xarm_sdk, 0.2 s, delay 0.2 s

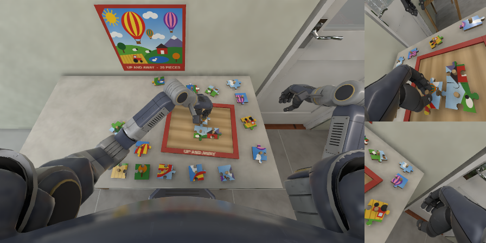R 442 -435 135, 0 0 -100, 100 0 0, 27, tips 15 26 124, 21 68 126, 4 68 125, -12 69 122, -28 70 109. L 432 -90 63, 0 1 -100, -41 91 1, 5, tips 15 -35 124, 24 -55 126, 7 -55 126, -10 -41 61, -21 -40 55. Base. Head 0 62. Camera 98 -2 636, 47 0 -88, 0 -100 0
right.set_servo_cartesian([442.4, -434.6, 135.0, -179.8, -0.1, 90.0])
right.set_gripper_position(237)
right.move_thumb(15.0, 26.0, 124.3)
right.move_index(21.0, 67.9, 125.9)
right.move_middle(4.1, 67.8, 125.2)
right.move_ring(-12.4, 68.5, 121.7)
right.move_little(-27.8, 69.9, 109.1)
left.set_servo_cartesian([432.5, -90.4, 62.9, 179.6, 0.2, -155.9])
left.set_gripper_position(45)
left.move_thumb(15.1, -35.0, 124.0)
left.move_index(24.0, -55.5, 125.6)
left.move_middle(6.6, -54.7, 125.5)
left.move_ring(-9.7, -41.1, 61.0)
left.move_little(-21.3, -40.3, 55.1)
base.move(0.0, 0.0, 0.0)
head.move(0.0, 62.0)

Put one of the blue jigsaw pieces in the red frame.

right.set_servo_cartesian([442.3, -434.2, 135.2, -179.9, 0.0, 90.0])
right.set_gripper_position(236)
right.move_thumb(15.0, 25.7, 124.4)
right.move_index(20.9, 68.4, 125.5)
right.move_ring(-12.5, 68.4, 121.8)
right.move_little(-27.8, 70.6, 109.0)
left.set_servo_cartesian([432.0, -93.9, 44.4, 180.0, 0.0, -156.4])
left.set_gripper_position(0)
left.move_thumb(16.0, -38.6, 123.2)
left.move_index(23.2, -54.0, 124.6)
left.move_middle(6.6, -52.7, 123.5)
left.move_ring(-9.9, -41.1, 61.1)
left.move_little(-21.0, -40.3, 55.0)
base.move(-0.1, 0.0, 0.0)
